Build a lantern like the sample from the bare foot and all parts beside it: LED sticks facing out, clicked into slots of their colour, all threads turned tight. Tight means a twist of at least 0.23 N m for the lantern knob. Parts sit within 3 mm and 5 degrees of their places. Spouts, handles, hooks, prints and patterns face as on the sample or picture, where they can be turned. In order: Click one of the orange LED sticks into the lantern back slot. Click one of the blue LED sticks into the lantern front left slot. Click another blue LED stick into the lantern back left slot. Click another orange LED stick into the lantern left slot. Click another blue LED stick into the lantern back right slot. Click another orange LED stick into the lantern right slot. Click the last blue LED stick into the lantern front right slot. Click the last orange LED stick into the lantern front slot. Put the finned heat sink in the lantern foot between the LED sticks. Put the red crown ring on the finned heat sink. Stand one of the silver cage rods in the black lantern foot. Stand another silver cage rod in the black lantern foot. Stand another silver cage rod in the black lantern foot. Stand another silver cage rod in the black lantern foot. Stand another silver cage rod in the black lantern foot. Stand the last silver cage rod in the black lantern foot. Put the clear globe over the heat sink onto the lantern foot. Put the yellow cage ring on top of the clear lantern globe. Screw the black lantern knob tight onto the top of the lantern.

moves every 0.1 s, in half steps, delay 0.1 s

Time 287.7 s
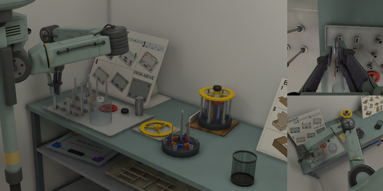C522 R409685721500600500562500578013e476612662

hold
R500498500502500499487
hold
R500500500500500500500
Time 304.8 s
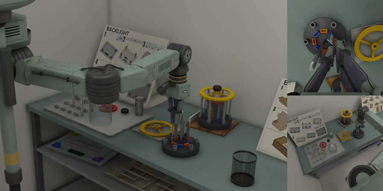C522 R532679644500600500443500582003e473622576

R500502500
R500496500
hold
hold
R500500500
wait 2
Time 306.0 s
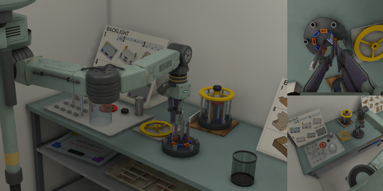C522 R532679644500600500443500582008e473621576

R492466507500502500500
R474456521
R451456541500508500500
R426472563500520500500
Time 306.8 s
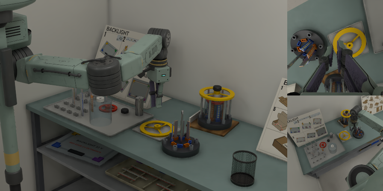C522 R510669662501600500464501593008e475615580

R400502584501544502505
R398502585503546501500
R397500583503546501500
R397500583501544502500e526494576
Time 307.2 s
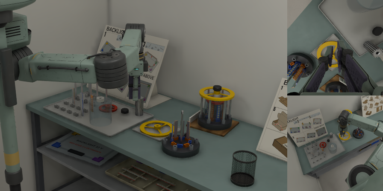C522 R486669682501600500499500600013e480612592

R399500583501544502500e524494583
R400502584500544500500
R398502585502544499500
R400500584503544501500
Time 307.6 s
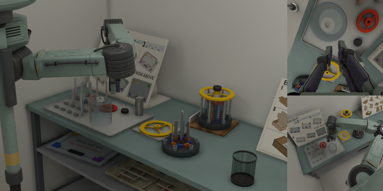C522 R468669697501600499525501597013e484610611

R401500582503544501500
R404500579501540502500
R414500570501530502500
R427500559501518502500
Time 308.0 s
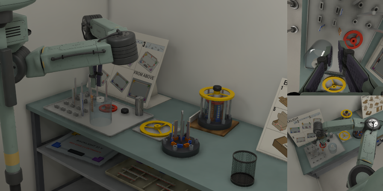C522 R446670715500600499553500585013e484607633

R445500545502510499500
R463500532
R479500519
R490500508501500502500
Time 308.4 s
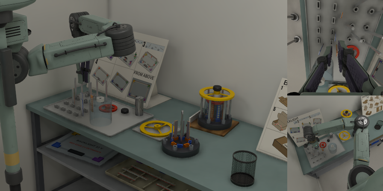C522 R437670722501600500557500582013e482606644

hold
hold
R502510499500512500500
R501522497500522500500
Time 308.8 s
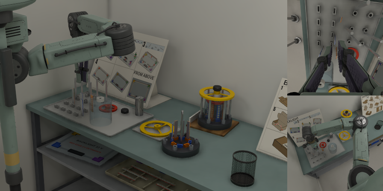C522 R437670722500600500558500582013e482606644

R499538498500518500500
R500548500500508500500
R500552500
R500546500
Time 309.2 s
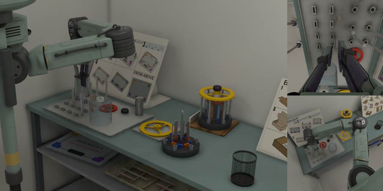C522 R437678722500600500566500575013e482610644

R500536500
R500522500
R500510500
hold
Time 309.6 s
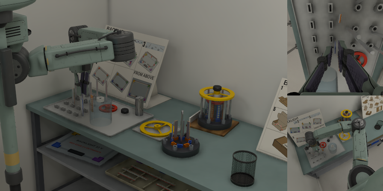C522 R437685722500600500566500575013e482612645

hold
R500500500500500500487
hold
hold
hold
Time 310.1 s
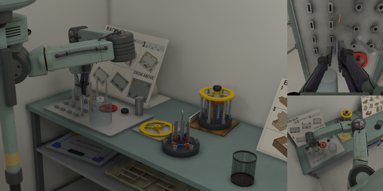C522 R437685722500600500566500575005e482612645

hold
hold
hold
hold
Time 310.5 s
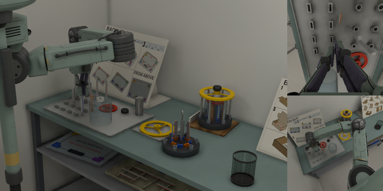C522 R437685722500600500566500575003e482612645

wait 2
R500486500
R500466500
R500436500e498474494
R502412499500502500500e498466490
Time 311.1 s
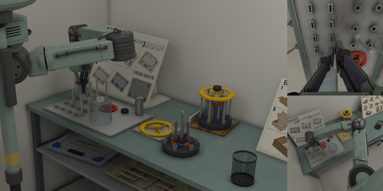C522 R437680722500600500566500575003e482610644

R515390490500504500500
R532386479500508500500
R566416455500516500500
R595454437498524501500
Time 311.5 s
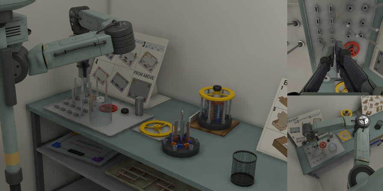C522 R441658719500600501569499572003e482600636

R613484426498530501500
R617496422498532501500
R612500424499532498500
R616502422499532498500
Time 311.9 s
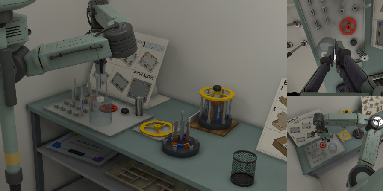C522 R463655704499600500582500557003e483601613

R616502422499532498500
R616502422498532501500
R614500423498532501500
R616500422499532498500
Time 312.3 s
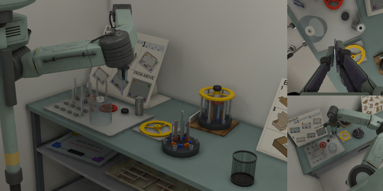C522 R490655686499600500594501534003e480602597

R613500426499532498500
R613500426499532498500
R614500423499532498500
R612500419499532498500
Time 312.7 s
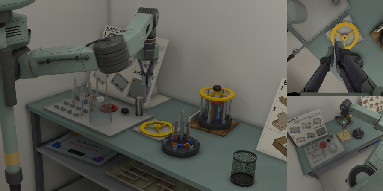C522 R513655670499600500599501511003e477603588

R607500417499532498500
R604500414499530498500
R591500408499526498500
R579500405499522498500
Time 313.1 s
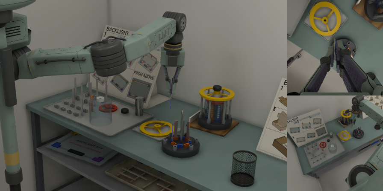C522 R534655653499600500600501490003e476604585

R560502412499516498500
R541504428499508498500
R524508452
R516510470
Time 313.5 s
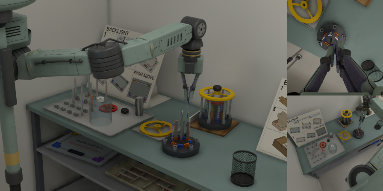C522 R543656638500600500598500483003e474605581

R508508486
hold
hold
hold
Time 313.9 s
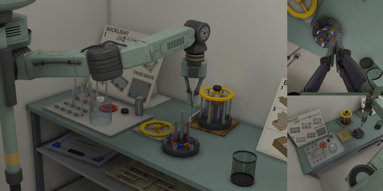C522 R545657635500600500599500483003e474606580

R499512503502502499500
R499526503504502499500e502522493
R498546501
R500560500
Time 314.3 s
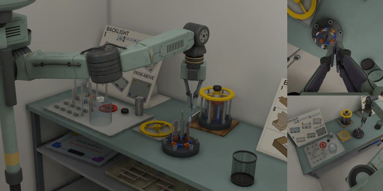C522 R544662636501600501598499482003e473609579

R500564500
R500560500
R500544500
R500534500
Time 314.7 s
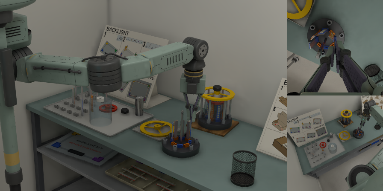C522 R544674636501600501598500482003e474615578

R500522500
R500520500
R500518500
R500520500
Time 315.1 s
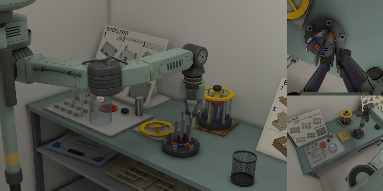C522 R545678636501600502598499482003e474617578

R500522500
R500524500
hold
hold
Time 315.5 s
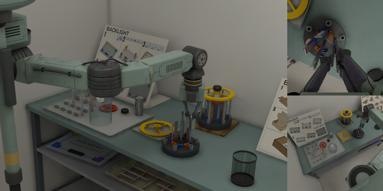C522 R544679636501600502598499482003e474618578

R500514500
R500508500
R500502500
R500498500
R500496500
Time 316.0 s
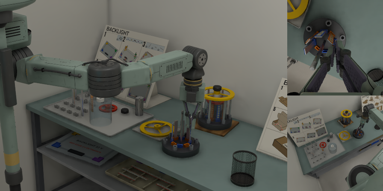C522 R545679636501600502598499482003e474617578

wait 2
R500496500500500500510
R500496500500500500503
R500488500
R500480500
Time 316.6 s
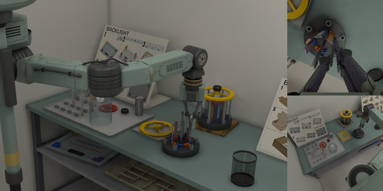C522 R544678636501600502598499482008e474617578

R495460510500498500500
R487438527
R471438557500494500500
R451464588500490500500
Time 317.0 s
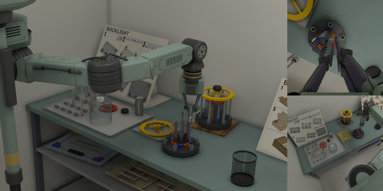C522 R543668639501600502599499483008e474611580

R430490607499482503500
R417502606499478503500
R404504600500474500500
R395504593500474500500
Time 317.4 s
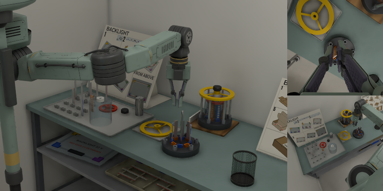C522 R528666660500600501600500496008e477610585

R391504588501472502505e512506525
R391504584501474502500
R388504583501472502500
R386504581501472502500
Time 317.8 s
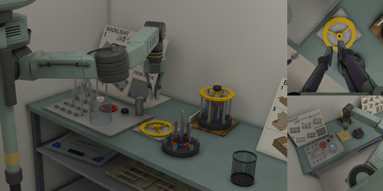C522 R503667680501600501598499518013e480610592

R389504578501474502500
R388504581500474500500
R390504580500474500500
R390504580499474503500
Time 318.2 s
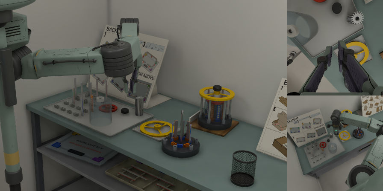C522 R480668696501600501593499536013e483608605

R390504580499474503500
R388504581500474500500
R386504581500472500500e501504607
R389504578501474502500
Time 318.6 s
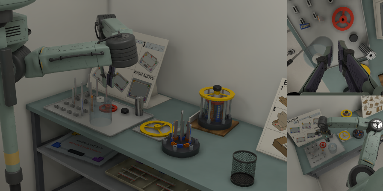C522 R460668711501600500586499551013e484608627

R391504577501476502500
R397502573500480500500
R406502567500486500500
R423502556503492501500
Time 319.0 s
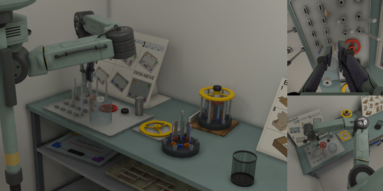C522 R438669726500600499577500564013e480607650

R441502542503496501500
R462502528
R476500516
hold
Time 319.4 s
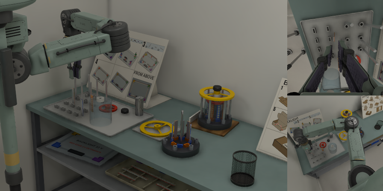C522 R427670734500600500575500566013e477607659

hold
hold
hold
R500512500
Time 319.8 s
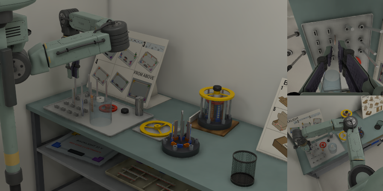C522 R426669734500600500575500566013e477607659

R500526500500502500500
R500544500
R502556499
R500554500
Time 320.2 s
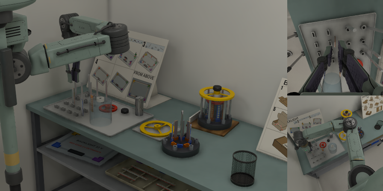C522 R426677734500600500576500565013e477611660

R500544500
R500528500
R500518500
R500510500
